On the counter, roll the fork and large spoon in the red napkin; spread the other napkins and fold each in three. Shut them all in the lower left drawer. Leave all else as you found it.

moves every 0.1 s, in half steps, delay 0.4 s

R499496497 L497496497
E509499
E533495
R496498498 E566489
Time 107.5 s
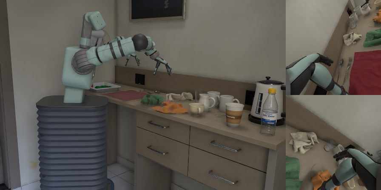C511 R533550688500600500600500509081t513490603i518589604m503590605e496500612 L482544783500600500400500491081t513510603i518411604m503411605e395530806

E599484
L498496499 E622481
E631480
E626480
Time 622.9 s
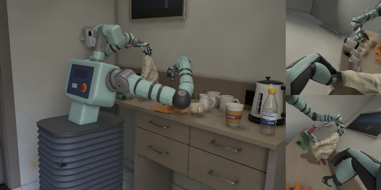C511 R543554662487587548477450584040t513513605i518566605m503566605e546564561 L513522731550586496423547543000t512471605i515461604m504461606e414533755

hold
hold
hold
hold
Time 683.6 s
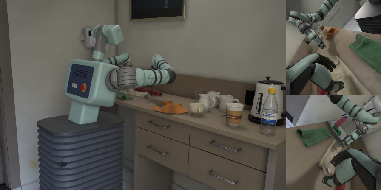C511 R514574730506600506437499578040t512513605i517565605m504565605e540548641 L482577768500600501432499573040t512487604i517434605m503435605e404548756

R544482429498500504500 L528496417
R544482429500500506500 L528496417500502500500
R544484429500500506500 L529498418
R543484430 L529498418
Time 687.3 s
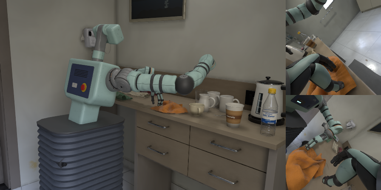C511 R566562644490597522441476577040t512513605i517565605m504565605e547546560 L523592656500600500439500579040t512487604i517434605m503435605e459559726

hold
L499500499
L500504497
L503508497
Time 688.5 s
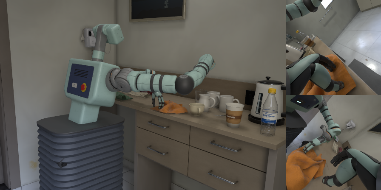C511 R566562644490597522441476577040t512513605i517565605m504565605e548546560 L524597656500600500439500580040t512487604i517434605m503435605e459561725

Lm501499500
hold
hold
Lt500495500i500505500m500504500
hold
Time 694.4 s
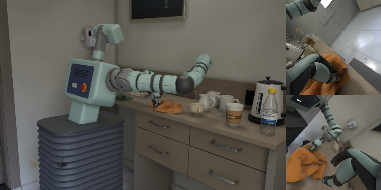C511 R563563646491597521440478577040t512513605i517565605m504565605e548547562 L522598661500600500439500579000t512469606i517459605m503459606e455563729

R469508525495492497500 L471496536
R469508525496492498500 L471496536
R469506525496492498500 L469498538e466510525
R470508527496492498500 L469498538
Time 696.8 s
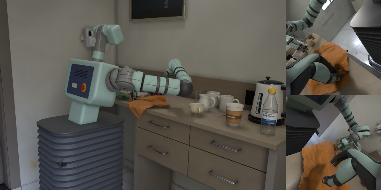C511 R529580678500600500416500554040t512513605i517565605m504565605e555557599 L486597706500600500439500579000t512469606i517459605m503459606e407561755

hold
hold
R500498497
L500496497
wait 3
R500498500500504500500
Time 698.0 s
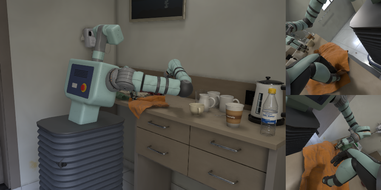C511 R529580678500600500416500555040t512513605i517565605m504565605e555558598 L486597707500600500439500579000t512469606i517459605m503459606e408561755

R510512499500530500500
R510512499500532500500
R511512501500532500500
R511512501500532500500
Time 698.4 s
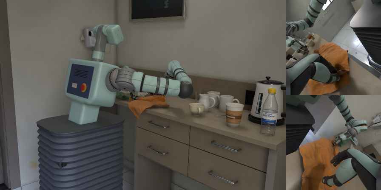C511 R531582678500600500428500569040t512513605i517565605m504565605e555559594 L486597706500600500439500579000t512469606i517459605m503459606e407561755

R508512501500532500500
R508510501500530500500
R510510499500530500500
R510512499501532499500
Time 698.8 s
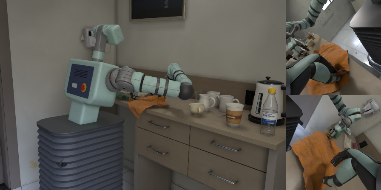C511 R533585678500600500444500583040t512513605i517565605m504565605e554559591 L486597706500600500439500579000t512469606i517459605m503459606e407561755

R511512501501532499500
R510512502500530500500
R508512501500530500500
R507514499500528500500
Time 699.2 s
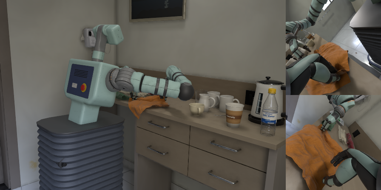C511 R536589679500600500469500595040t512513605i517565605m504565605e554559586 L486597706500600500439500579000t512469606i517459605m503459606e408561755

R507516499500522500500
R506516500500514500500
R500512500
R499510499
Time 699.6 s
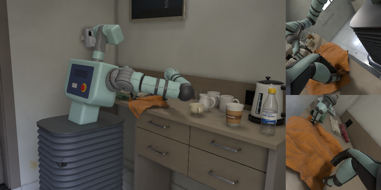C511 R539592679500600500491500600040t512513605i517565605m504565605e554560584 L486597706500600500439500579000t512469606i517459605m503459606e408561755

R499508499
R497508500
R497508500
R499508499
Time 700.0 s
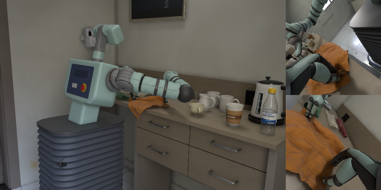C511 R540596679500600500497500600040t512513605i517565605m504565605e553561584 L486597706500600500439500579000t512469606i517459605m503459606e408561755

R499508499
hold
hold
L500498500
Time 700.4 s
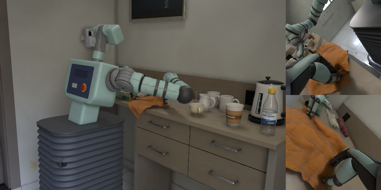C511 R540598679500600500497500600040t512513605i517565605m504565605e553563584 L486597706500600500439500579000t512469606i517459605m503459606e408561755

Rt501501499m499501500
Rt501505499i500497500m500498500
Rt501506500i500495500m500496500
hold
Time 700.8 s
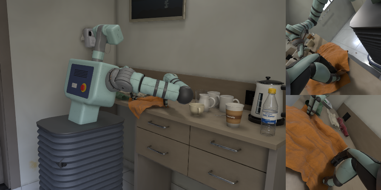C511 R539599679500600500497500600040t512512605i517565605m504565605e553563584 L486597706500600500439500579000t512469606i517459605m503459606e408561755

R499500499499502499500t500504500i500495500m500496500
Rt500504500i500495500m500496500
R499502499500500500500t500504500i500495500m500496500
Rt500504500i500495500m500496500
Rt500504500i500495500m500496500
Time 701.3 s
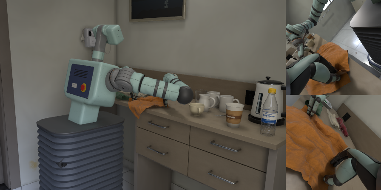C511 R539599679500600500497500600033t513516604i517562605m504562605e553563584 L486597707500600500439500579000t512469606i517459605m503459606e408561755

Rt500504500i500495500m500496500
Rt500505500i500495500m500496500
Ri501495500m500496500
Rt500505500i501495500m500496500
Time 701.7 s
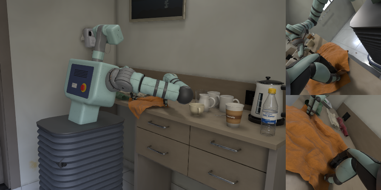C511 R539599679500600500498500600024t512520604i517556605m504557605e553563584 L486597707500600500439500579000t512469606i517459605m503459606e408561755

Rt500505500i500495500m500496500
Rt500505500i500495500m500496500
Rt500505500i500494500m500496500
Rt500505500i500494500m500496500
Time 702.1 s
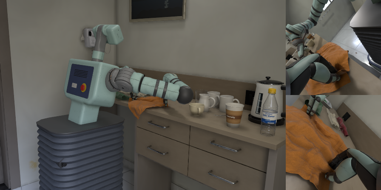C511 R539599679500600500498500600015t512524605i518551605m504553605e553563584 L486597707500600500439500579000t512469606i517459605m503459606e408561755

R500502497t500505500i500494499m500496500
Rt500505500i500494498m500495500
Rt500506499m500495500
Rt500501499m500495500
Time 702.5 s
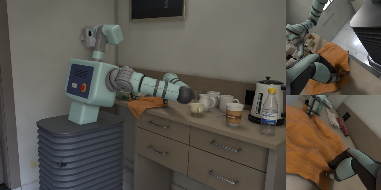C511 R539599679500600500498500600006t512529605i518546606m504549605e553563584 L486597707500600500439500579000t512469606i517459605m503459606e408561755

Ri499499500m500494500
Rt500504499m500499499
Rt501509498i499497499m500499499
Rt501513496i499493497m500499498
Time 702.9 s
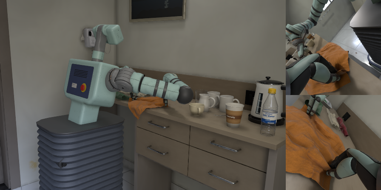C511 R539599679500600500498500600000t513532605i519543606m504544606e553563584 L486597707500600500439500579000t512469606i517459605m503459606e408561755

Rt501513496
hold
hold
hold
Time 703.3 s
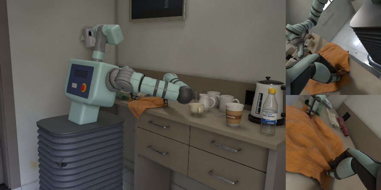C511 R539599679500600500498500600000t513532605i518543606m504542605e553563584 L486597707500600500439500579000t512469606i517459605m503459606e408561755

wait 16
R500498500t501516494i499490496m500496498
R504496502500498500500i498489496
R508490503500494500500t502516494 L500496500
R510482505500492500500m501496498 L501496499500498500500
R511480506501492499500t502516494i500488495m501496498 L501496499
R514480509501492499500 L501496499500498500500
R517484517501486499500 L503496497
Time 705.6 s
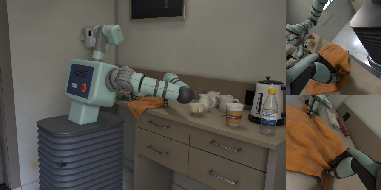C511 R540598680500600500497500600000t512534604i518543606m503542605e553563584 L486597707500600500439500579000t512469606i517459605m503459606e408561755

R518490524500480497500t502517494m500495498 L504496496500496500500
R520492528500478497500 L506498495
R522494528500478497500 L506498495500496500500
R521494530502476496500t501517494m501495498 L506498495500496500500
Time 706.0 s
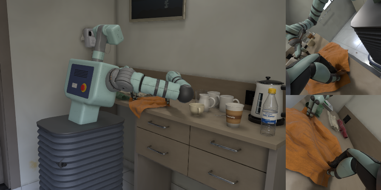C511 R543595681500600500491500600000t513534605i520543606m503542605e554562586 L487596707500600500438500579000t512469606i517459605m503459606e408561755

R518496529502476496500i495488495m501495498 L505496493499496499500
R518496529500478497500 L506496492499496499500
R517496531500480497500t502517493i496486494m501494497 L506498492500496500500
R514498533503480497500 L506498492501494499500
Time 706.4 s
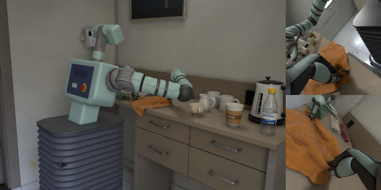C511 R548594687502600500475500597000t513535605i521543606m503541605e554562593 L489596706500600500436500577000t512469606i517459605m503459606e410561754

R512498535503480497500 L505498490501494499500
R509500535502480496500 L506498489500496500500
R509500535502482496500i493488495 L506498489500496500500
R509498532502482496500 L505500490500496500500
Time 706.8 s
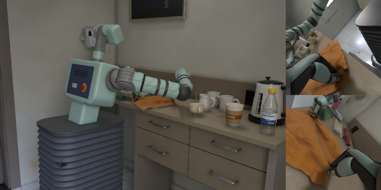C511 R553594695503600502456500590000t513535605i519544606m503541606e553564605 L491596704500600500433500575000t512469606i517459605m503459606e412561754

R507498529501484499500 L505500490500496500500
R504498520501490499500 L503498492500496500500
R502498511501494499500
hold
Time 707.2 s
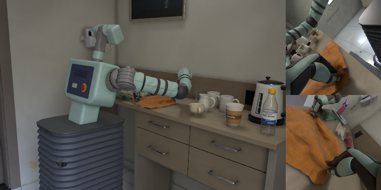C511 R556594703505600503445500583000t513536605i523542606m504541606e551563614 L492597703500600500431500572000t512469606i517459605m503459606e413561754

R499496499
R499496499500500497500
hold
R499498499500500500500
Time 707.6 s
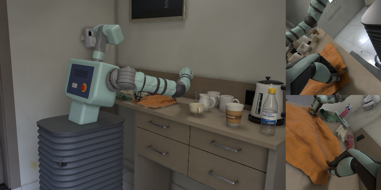C511 R557595708505600504437500578000t512536605i520543606m504541606e549563621 L493597701500600500429500571000t512469606i517459605m503459606e415561753

hold
hold
L496500496
L495502494
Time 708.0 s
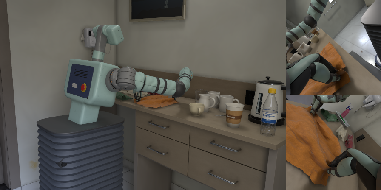C511 R557595708506600505437500577000t512536605i520543606m504541606e549562621 L493597701500600500429500571000t512469606i517459605m503459606e415561753

L493504495
L492504497
L492504497
L493504495
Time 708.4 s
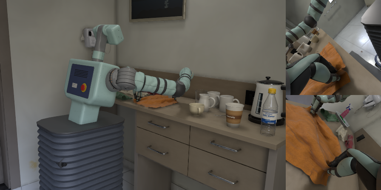C511 R557595708506600505437500577000t512536605i520543606m504541606e549562621 L493597701500600500429500571000t512469606i517459605m503459606e414561753

hold
hold
hold
Lt502483494i500509496m501503498
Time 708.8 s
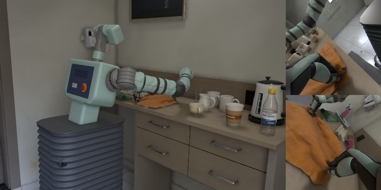C511 R557595708506600505437500577000t512536605i520543606m504541606e549562621 L492598700500600500429500571000t512469606i517459605m503459605e413562753

L497502500t501497498i501494501m500492500
Lt501512499i501481501m500479500
Lt500518499i500477500m500476500
Lt500522499i500477499
Lt500518499i499480498
Lt500513499i499485498m500496500
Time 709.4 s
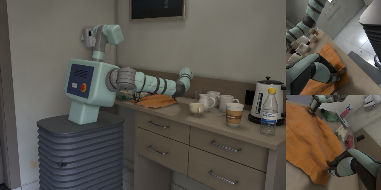C511 R557595708506600505437500577000t512536605i520543606m504541606e549562622 L491599700500600500429500571000t512469605i518458605m503458605e413562753

Lt500508499m500497500
Lt500503500i500502501m500497501
L496498501t500494500m500500501
L494498502t501486500i501510501m500503500
